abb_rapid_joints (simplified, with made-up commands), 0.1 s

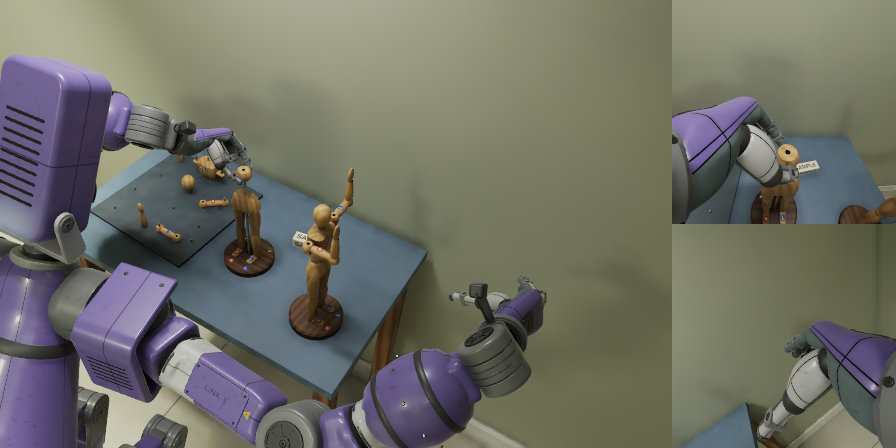R joints 130 111 -48 62 109 -80 29, 311 -695 359, 67 47 -57, 57 -82 0, 96, tips 15 -12 123, 21 106 124, 4 106 125, -13 107 122. L joints 142 16 -79 107 65 -69 112, 510 -168 268, -1 -64 -77, -100 0 1, 16, tips 15 -25 124, 15 -67 125, 7 -45 63, -10 -44 55. Torso joints 229. Base. Camera -340 -616 1094, 68 19 -71, 33 -94 6
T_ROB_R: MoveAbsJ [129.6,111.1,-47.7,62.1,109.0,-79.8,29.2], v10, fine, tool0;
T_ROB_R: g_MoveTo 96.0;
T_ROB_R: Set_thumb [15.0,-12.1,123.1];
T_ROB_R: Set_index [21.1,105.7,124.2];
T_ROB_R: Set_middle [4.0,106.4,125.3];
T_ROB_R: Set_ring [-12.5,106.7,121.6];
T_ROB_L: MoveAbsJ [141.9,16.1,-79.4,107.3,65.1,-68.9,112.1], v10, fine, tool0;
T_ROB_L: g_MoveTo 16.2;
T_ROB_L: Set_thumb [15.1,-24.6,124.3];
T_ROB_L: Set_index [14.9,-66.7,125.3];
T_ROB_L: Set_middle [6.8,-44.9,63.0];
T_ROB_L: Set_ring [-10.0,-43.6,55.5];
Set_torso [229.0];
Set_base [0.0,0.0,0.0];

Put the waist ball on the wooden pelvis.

T_ROB_R: Set_index [21.1,105.6,124.3];
T_ROB_R: Set_ring [-12.6,106.7,121.6];
T_ROB_L: MoveAbsJ [141.3,16.0,-79.8,107.5,64.7,-68.9,112.3], v40, fine, tool0;
T_ROB_L: g_MoveTo 0.6;
T_ROB_L: Set_thumb [16.8,-39.0,121.2];
T_ROB_L: Set_index [17.5,-53.0,121.5];
T_ROB_L: Set_middle [6.9,-44.9,62.9];
T_ROB_L: Set_ring [-10.0,-43.7,55.5];
